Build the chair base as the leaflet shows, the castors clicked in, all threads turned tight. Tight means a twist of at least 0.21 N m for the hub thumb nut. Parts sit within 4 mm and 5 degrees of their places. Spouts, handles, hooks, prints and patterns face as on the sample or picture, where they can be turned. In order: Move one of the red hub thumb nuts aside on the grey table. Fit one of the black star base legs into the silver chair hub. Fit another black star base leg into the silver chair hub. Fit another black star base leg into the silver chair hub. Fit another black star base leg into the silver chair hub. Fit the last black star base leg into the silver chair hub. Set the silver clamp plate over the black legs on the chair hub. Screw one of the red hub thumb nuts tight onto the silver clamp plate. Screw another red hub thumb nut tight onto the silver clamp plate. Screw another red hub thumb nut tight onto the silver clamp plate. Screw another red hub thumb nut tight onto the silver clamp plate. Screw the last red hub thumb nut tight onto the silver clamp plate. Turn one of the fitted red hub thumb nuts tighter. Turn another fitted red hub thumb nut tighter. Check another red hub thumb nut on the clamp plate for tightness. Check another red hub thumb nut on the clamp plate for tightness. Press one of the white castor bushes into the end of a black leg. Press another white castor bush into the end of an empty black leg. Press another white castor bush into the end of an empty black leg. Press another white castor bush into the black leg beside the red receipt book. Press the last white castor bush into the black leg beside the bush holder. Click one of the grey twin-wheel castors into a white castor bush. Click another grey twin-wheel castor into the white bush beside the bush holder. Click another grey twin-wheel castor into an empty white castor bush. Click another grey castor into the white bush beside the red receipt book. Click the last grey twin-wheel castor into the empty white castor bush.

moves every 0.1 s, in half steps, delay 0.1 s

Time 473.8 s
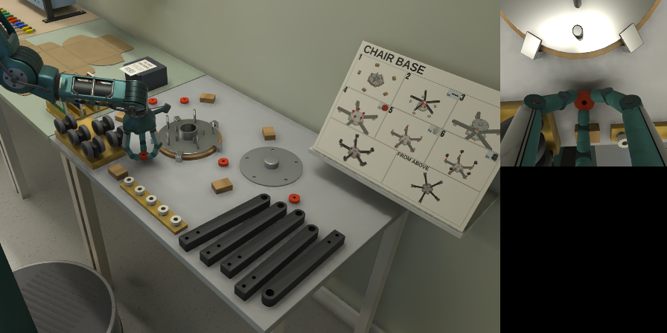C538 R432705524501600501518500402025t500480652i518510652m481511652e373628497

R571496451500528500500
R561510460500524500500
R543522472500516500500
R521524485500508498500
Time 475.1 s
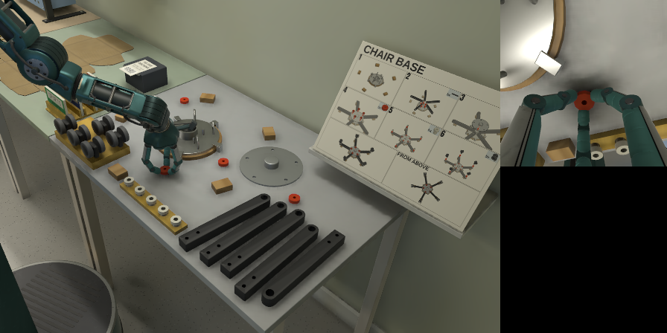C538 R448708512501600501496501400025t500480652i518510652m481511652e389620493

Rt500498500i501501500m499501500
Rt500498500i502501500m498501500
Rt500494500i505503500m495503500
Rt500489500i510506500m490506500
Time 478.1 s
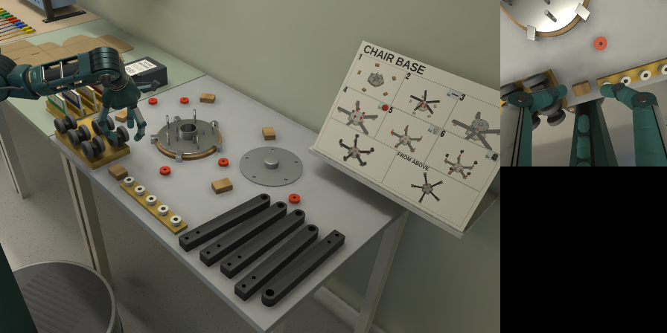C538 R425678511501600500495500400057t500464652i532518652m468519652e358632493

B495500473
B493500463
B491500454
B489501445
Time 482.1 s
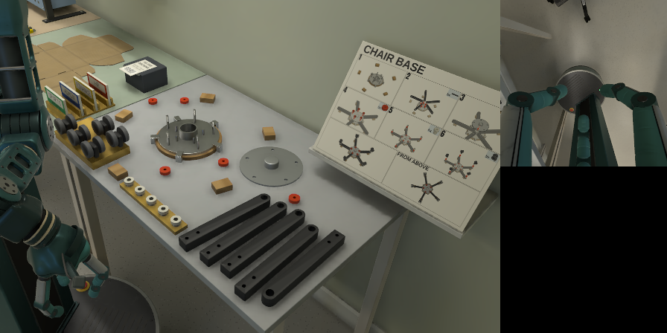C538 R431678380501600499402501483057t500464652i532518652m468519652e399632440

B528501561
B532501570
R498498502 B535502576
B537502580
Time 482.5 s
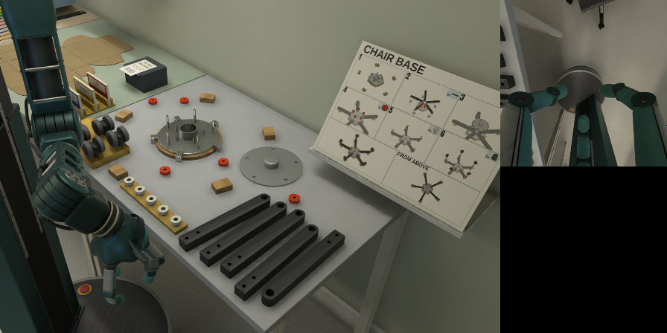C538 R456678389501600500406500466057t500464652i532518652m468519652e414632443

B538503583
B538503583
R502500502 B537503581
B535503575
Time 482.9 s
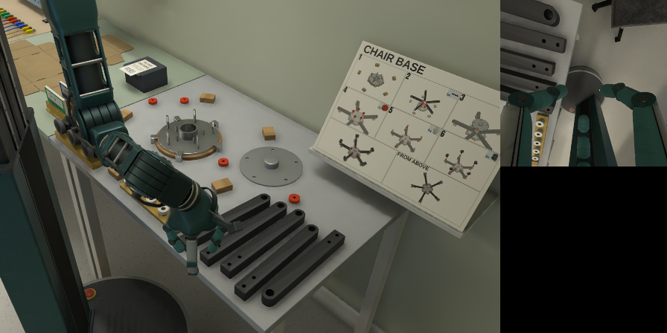C538 R486678408501600500417500445057t500464652i532518652m468519652e432632451

B532502570
R496498501 B529502561
B524502552
R498500498 B520501542
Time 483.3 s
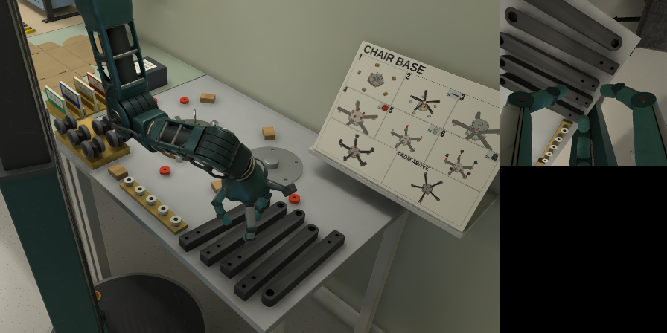C538 R508678431501600500430500429057t500464652i532518652m468519652e446632461

B514501529
B509501517
R497498497
hold
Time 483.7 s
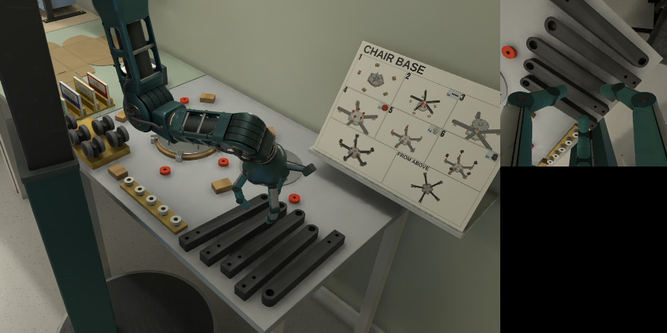C538 R517678443500600500437500422057t500464652i532518652m468519652e452632467

hold
hold
hold
hold
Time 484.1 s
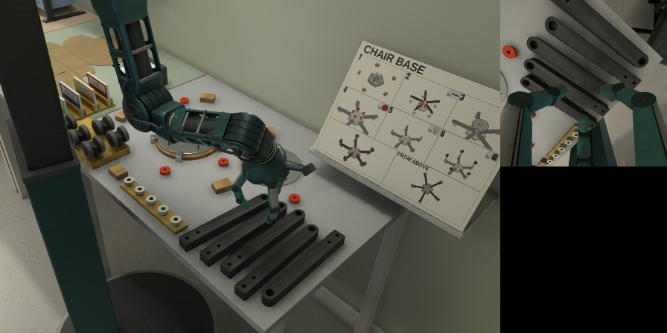C538 R516678442501600500437501422057t500464652i532518652m468519652e453632467

R500502500 B500500500
R500512500e500514500
R500530500e500532500
R500542500e500544500
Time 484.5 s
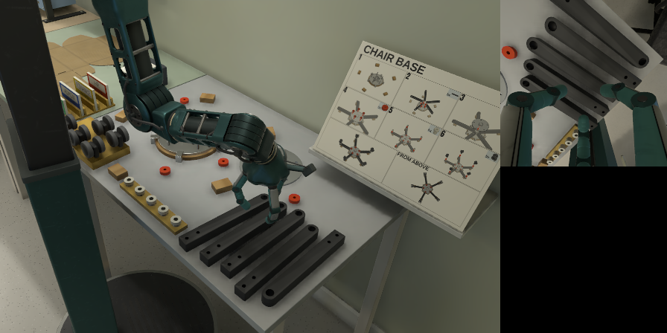C538 R517679442501600500437500422057t500464652i532518652m468519652e453632467

R500544500e500544500
R500538500e500540500
R500524500e500526500
hold
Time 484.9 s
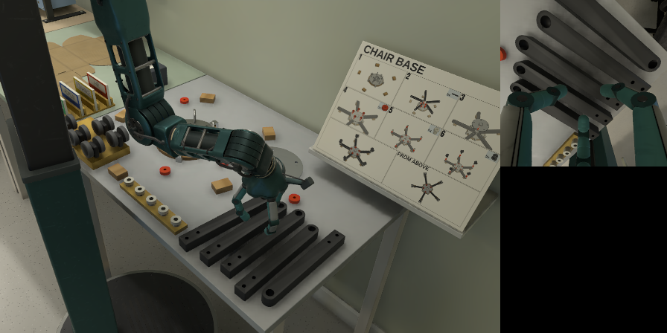C538 R517688442501600500437500422057t500464652i532518652m468519652e452641467

hold
hold
hold
R495502505500506500500
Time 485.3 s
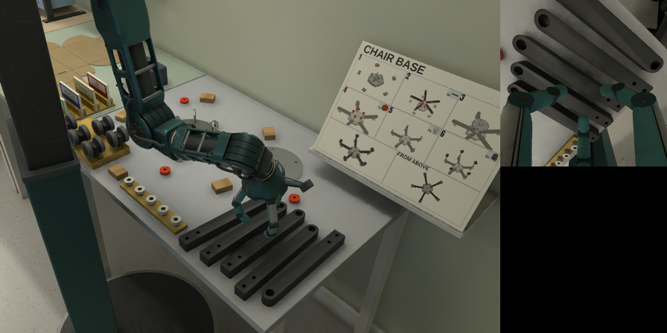C538 R517689442501600500437500422057t500464652i532518652m468519652e453643467

R488504509500512500500
R480506513500520500500
R473508516500526500500
R468510522500530500500
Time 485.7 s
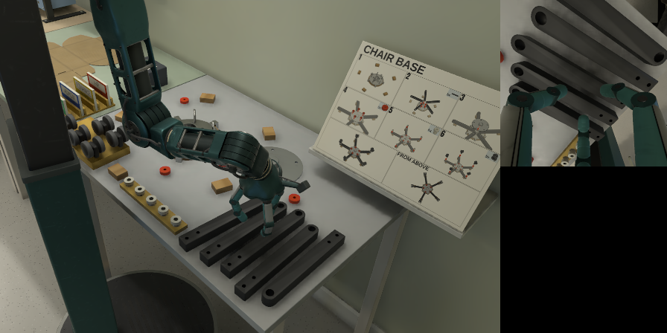C538 R514690444501600500431501428057t500464652i532518652m468519652e449643469

R466512524500534500500
R466512524500536500500
R466512522500534500500
R466512522500534500500
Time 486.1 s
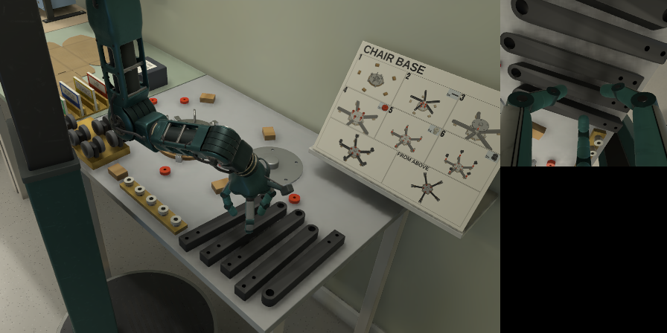C538 R508692448501600500415501447057t500464652i532518652m468519652e439644477

R466512524500534500500
R466510524500534500500
R469510519500530500500
R477508515500522500500
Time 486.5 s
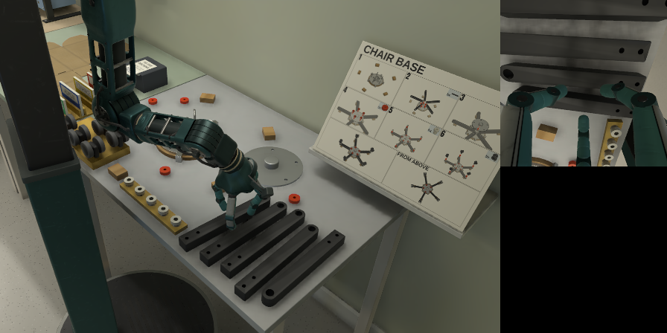C538 R500695453501600500405501470057t500464652i532518652m468519652e428643484

R486506509500514500500
R493502506500508500500
hold
R500500500
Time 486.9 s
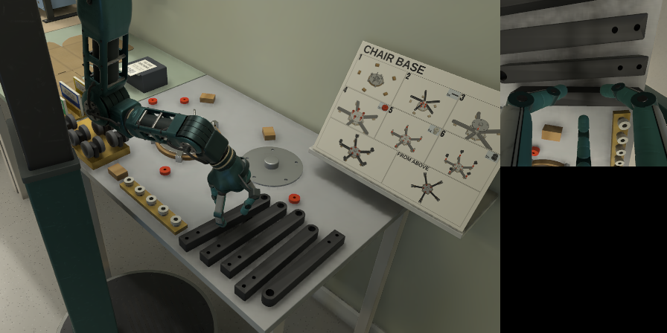C538 R497696456501600500402501482057t500464652i532518652m468519652e423642487

hold
R500502500
R500504508
R499506515
R498506519
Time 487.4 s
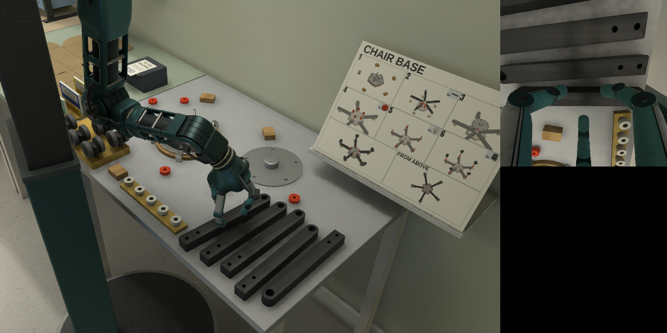C538 R497696456501600500402501482057t500464652i532518652m468519652e422642487

R498506519
R498504511
hold
R500500500
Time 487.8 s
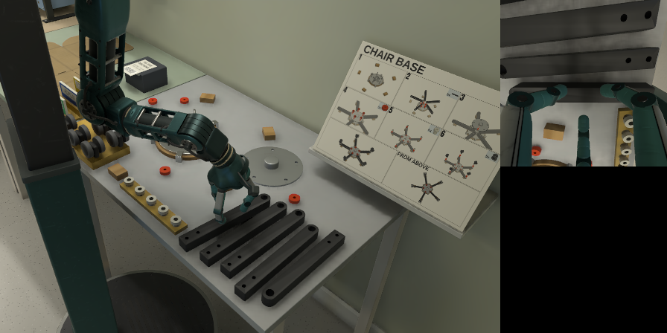C538 R496697460501600500402501482057t500464652i532518652m468519652e420641486

hold
R500502500
R500510500
R500522500
R500536500
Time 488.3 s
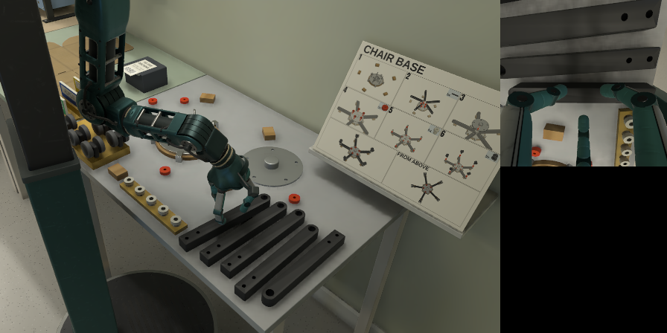C538 R496698460501600500402501482057t500464652i532518652m468519652e420641487

R502546500
R500542500
R500530500
R500514500
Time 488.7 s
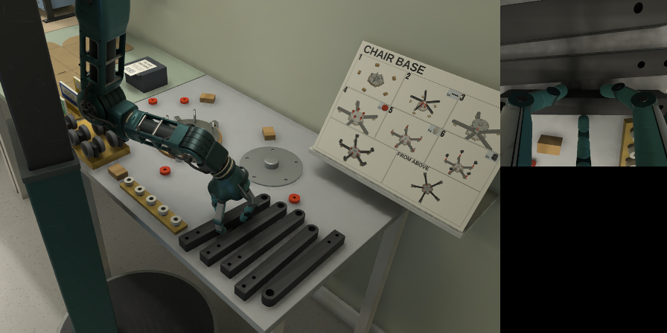C538 R496707460500600500402500482057t500464652i532518652m468519652e420641486

R500504500
hold
hold
Rt500504500i496497500m504498500
Rt500510500i491495500m509495500
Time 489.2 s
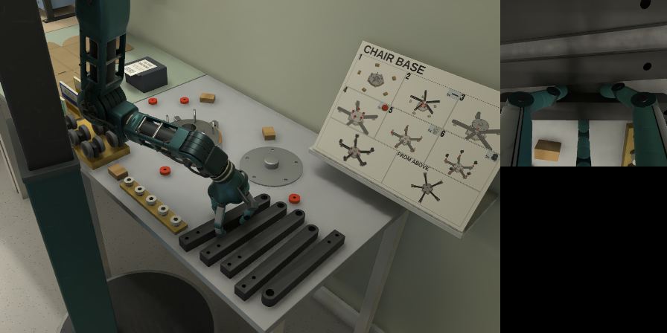C538 R496709460501600500402501482057t500464652i532518652m468518652e421641486

Rt500511500i490494500m510494500
Rt500501500i499500500m501500500
Rt500501499i496498498m506496497
Rt500505497i491495495m513493494
Rt500509496i487493494m516491493
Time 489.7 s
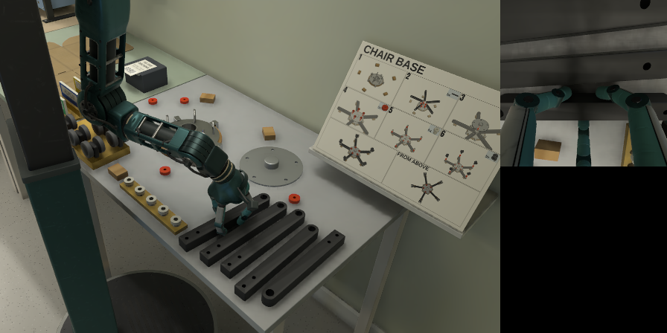C538 R496709460501600500402501482045t500470652i526515652m472516653e421641486

Ri489494495m515491494
Ri490494496m515492494
hold
Ri492495497
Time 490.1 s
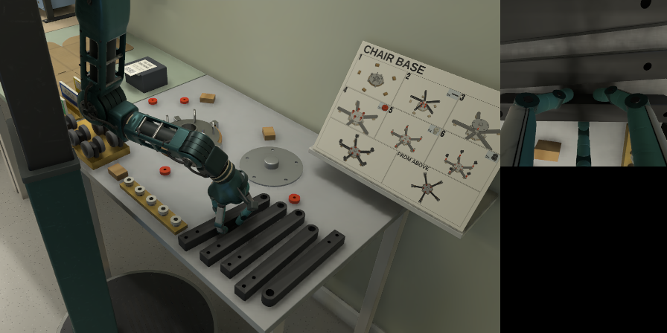C538 R496709460501600500402501482039t500474650i521512650m471516652e421641486

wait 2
R500484500
R500466500
R500450500
R503438503500498500500
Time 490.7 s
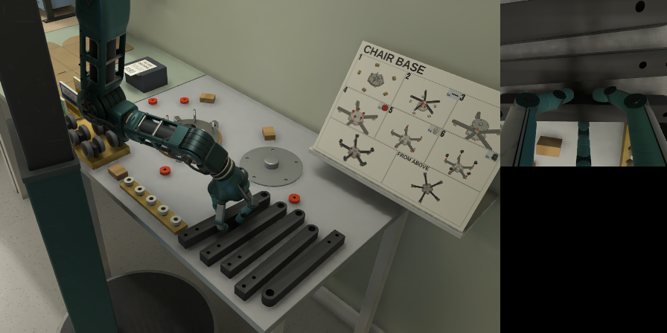C538 R496705460501600500402501482039t500474650i521512650m471517652e420641486

R510422516500492500500
R519418531500484500500
R530438553500472502500
R537466572500464502500
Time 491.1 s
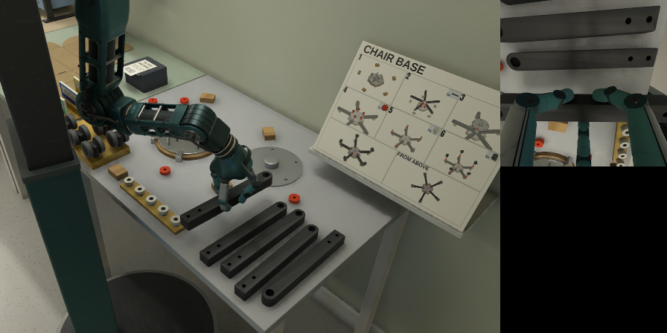C538 R498690463501600500403501476039t500475650i521512650m471517652e420641485

R536486586500462500500
R529496592500460500500
R521500596502460500500
R516500597502460500500
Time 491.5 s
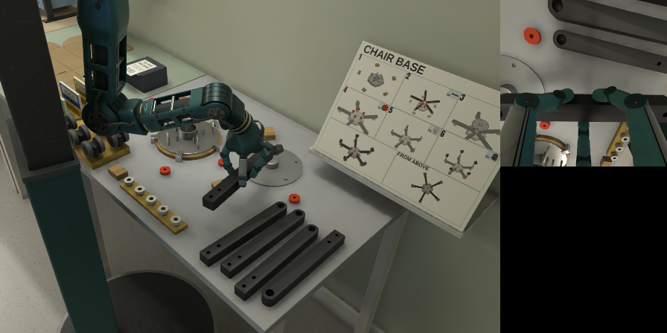C538 R506686480500600499413500451039t500475650i521512650m471517652e426643478

R506500601502460500500
R499500605502460500500
R491500605502460500500
R483500606502460500500
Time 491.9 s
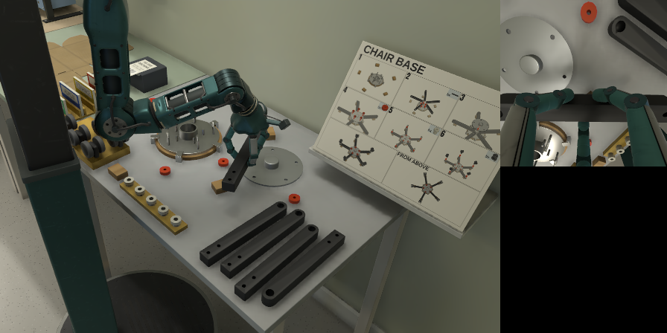C538 R507686501501600499431500428039t500475650i521512650m471517652e432644474

R473500607502462500500
R464500604502462500500
R453500603502460502500
R447500600502460502500
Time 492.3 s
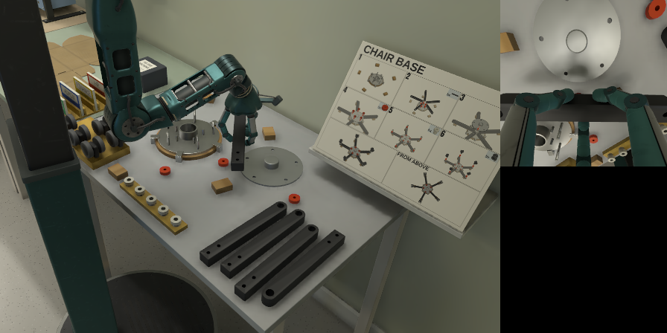C538 R502686524502600499454500411038t500475650i521512650m471517652e438644475

R439500596502462502500
R434500591502462500500
R427500586502464500500
R420500582502464502500
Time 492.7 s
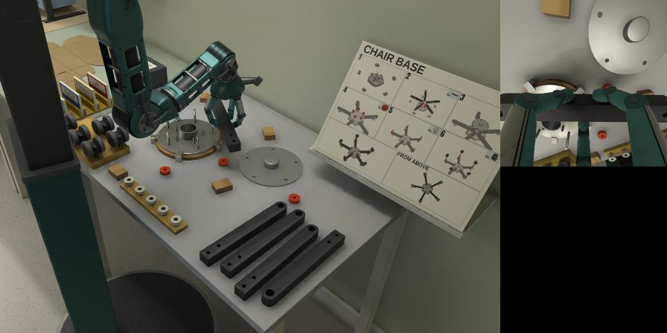C538 R490686544502600500481500402038t500475650i521512650m471517652e442644479

R414500575502464502500
R411500567502464502500
R407500562500466502500
R402500555500466502500
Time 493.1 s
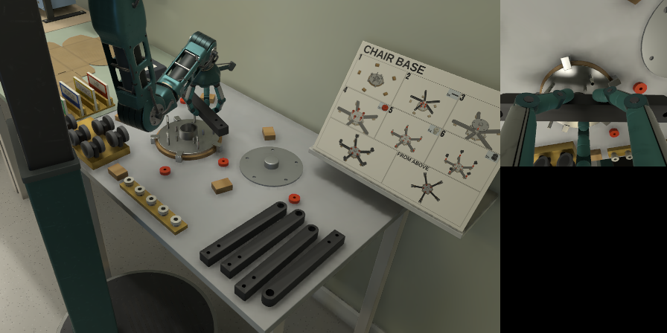C538 R472686560502600501508501400038t500475650i521512650m471517652e444644485

R398500548502466502500
R394500540502468502500
R393498534500468502500
R394498528500468502500
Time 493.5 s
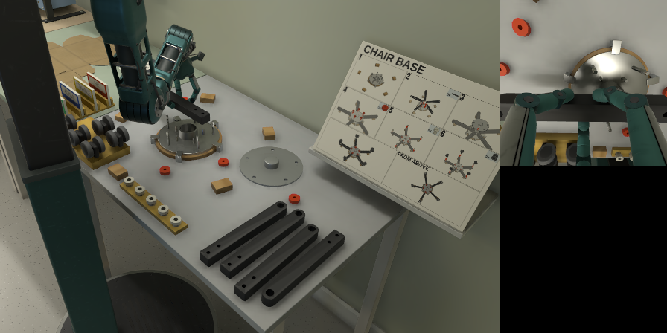C538 R450686571501600501532501405038t500475650i521512650m471517652e443643490

R396500519500470502500
R403502514500472502500
R430510508500480500500
R460518503502490500500
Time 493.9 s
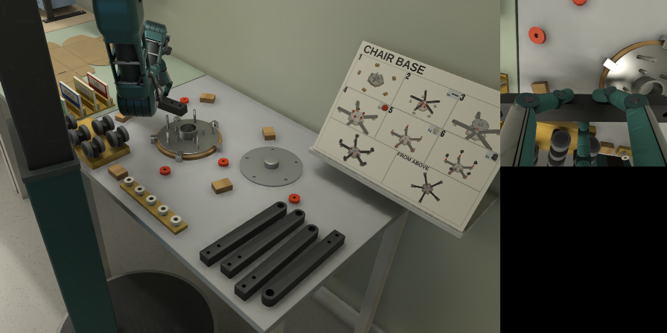C538 R428687576501600501552500415038t500475650i521512650m471517652e439642495

R485514499500496502500
R498506498
hold
R502498500
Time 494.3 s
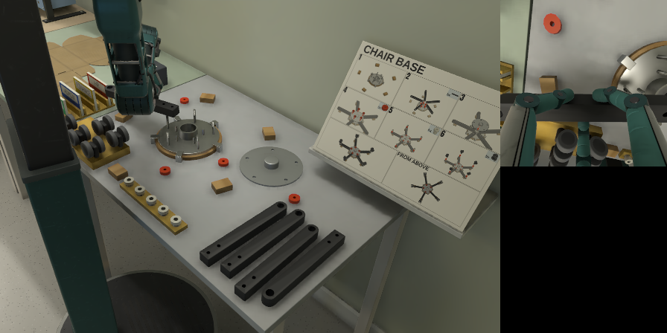C538 R422689576501600501557501418038t500475650i521512650m471517652e438642496

hold
hold
R507502494
R512506491498500502500
R510512492497502503500
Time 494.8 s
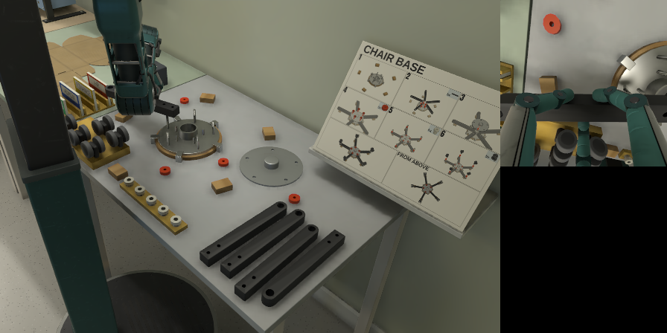C538 R423690576501600501557501418038t500475650i521512650m471517652e438642495

R505518495
R503524497
R502524500
R500522500
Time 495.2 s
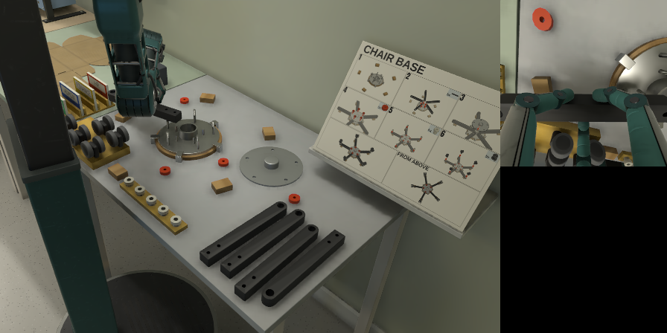C538 R424694574499600500556500417038t500475650i521512650m471517652e439642494

R500518500
R500510500
R500502500
hold
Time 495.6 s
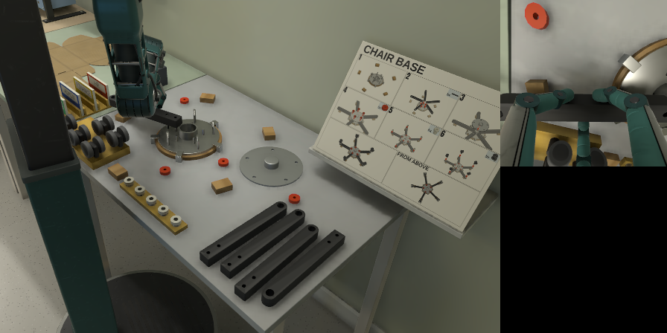C538 R424698574499600500556500417038t500475650i521512650m471517652e439642494

hold
R500506500
R500514500
R500520500
R500522500498500500500
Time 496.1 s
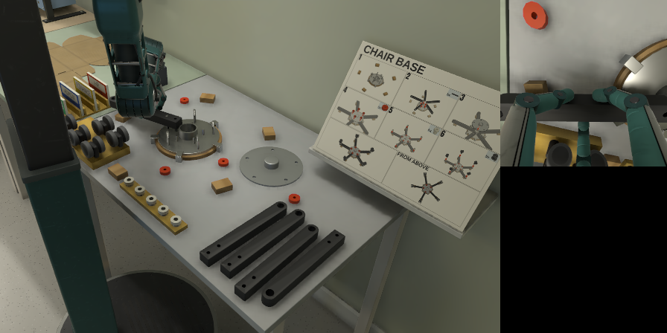C538 R424700575499600500556500417038t500475650i521512650m471517652e439642494

R500518500
R500512500
R500506500
hold
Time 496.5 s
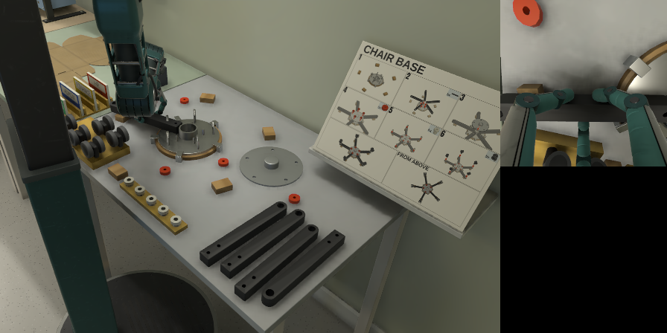C538 R424704575499600499556499417038t500475650i521512650m471517652e439642495

hold
Rt500504499
Rt500501500i497498499m511494496
Rt500494502i505503501m503498499
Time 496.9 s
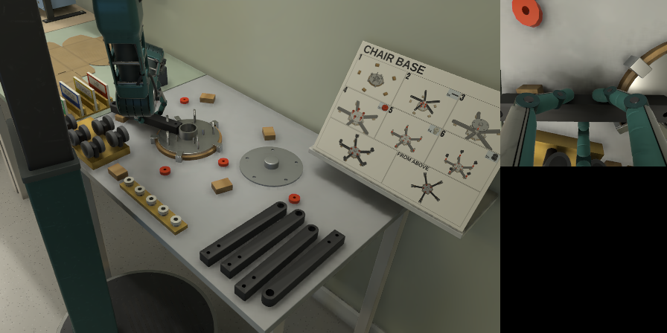C538 R424704575499600499556500417038t500475650i521512650m471517652e439642495

Rt500489502i510506502m498501500
Rt500489502i511506502m497502500
Rt500492501i510506502
Rt500497500i504502501
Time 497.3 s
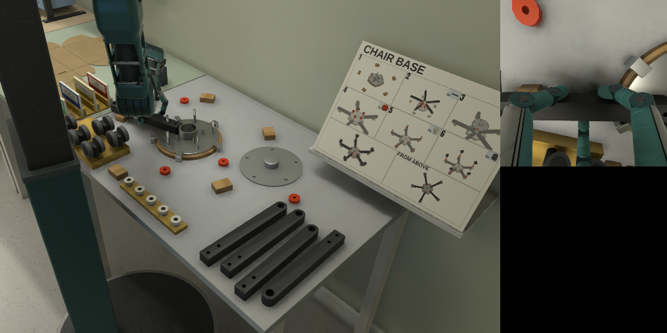C538 R424704575499600499556500417055t500464652i530517652m469518652e439642495

Rt500500501
Rt500501500i499499500
hold
R500496500
R500482500
R502462500
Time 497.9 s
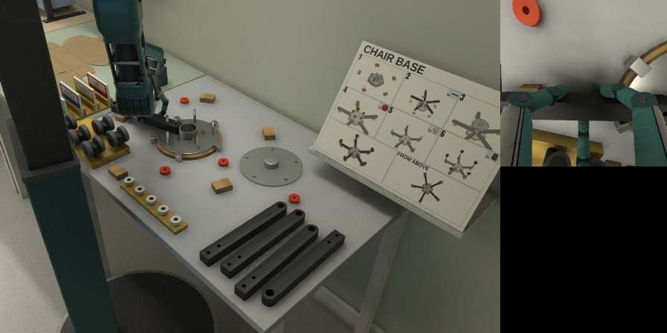C538 R424703575499600499556499417058t500463652i532519653m468519652e439642495

R512436497500502500500
R527422492500506500500
R559444479500514500500
R591476465500524500500
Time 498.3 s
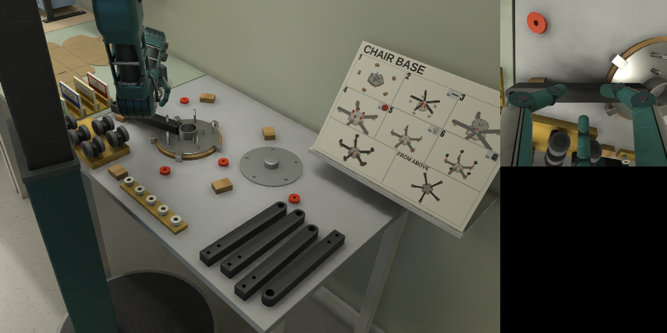C538 R428690573499600500553500415058t500463652i532519653m468519652e439642494

R603496454498528500500
R601500449500530500500
R600500443500530498500
R597500439500532498500
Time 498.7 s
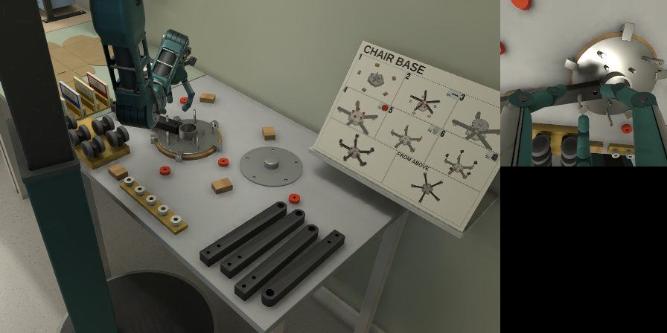C538 R450688563498600500534501406058t500463652i532519653m468519652e442644485

R592500434500534498500
R589502431500534498500
R586502425498534498500
R582502420498536498500
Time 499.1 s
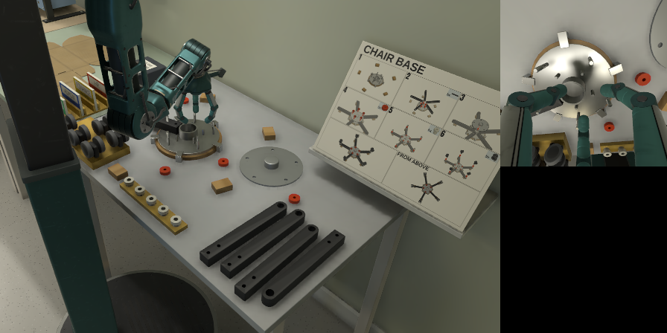C538 R469688549498600500511501401058t500463652i532519653m468519652e440644476

R578500417500538498500
R573500414500540498500
R567502413498540498500
R562502412498540498500
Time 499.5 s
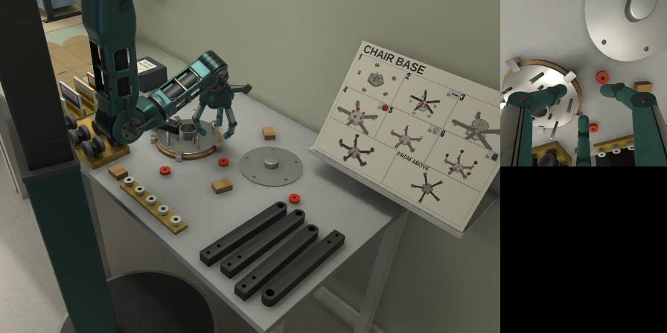C538 R485688531498600501482501402058t500463652i532519653m468519652e435644471

R558502411498540498500
R554500410500540498500
R547502409498540498500
R543502408498540498500
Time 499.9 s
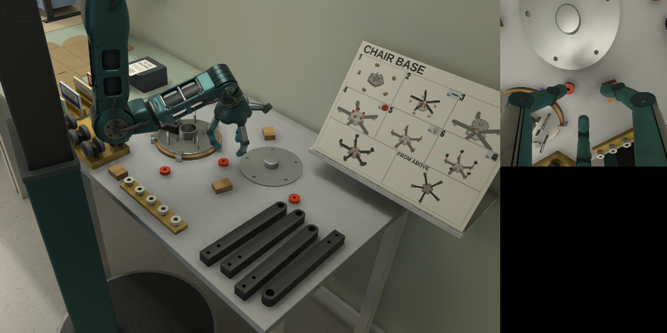C538 R497688512499600502454501411058t500463652i532519653m468519652e430643472

R539500407498540498500
R534500406498540498500
R530502405498538498500
R527502402498538498500
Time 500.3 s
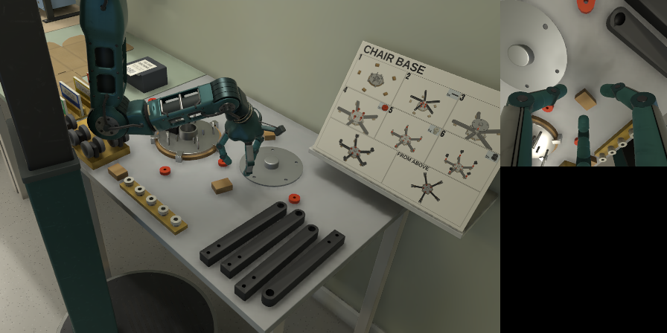C538 R504688493499600501430500428058t500463652i532519653m468519652e428643475

R523502401498540498500
R518500398498540500500
R513500395498540500500
R509504393498540498500
